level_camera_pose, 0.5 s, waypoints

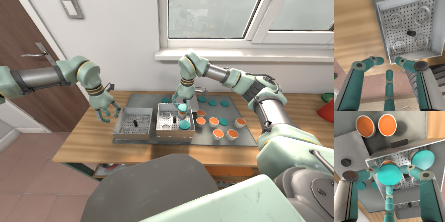R 93 432 442, 0 100 0, -72 0 -70, 55, tips 0 -35 147, 31 18 147, -31 18 147. L -278 418 358, 0 100 0, 96 0 29, 30, tips 0 23 147, 20 -12 147, -20 -11 146. Base. Camera 1297, 0 73 69, 100 0 0
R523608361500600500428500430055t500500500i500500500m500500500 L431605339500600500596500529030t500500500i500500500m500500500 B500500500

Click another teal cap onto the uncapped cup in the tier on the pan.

R523616361500600500428500430040t500503499i495499499m505497499 L431605340500600500596500529030
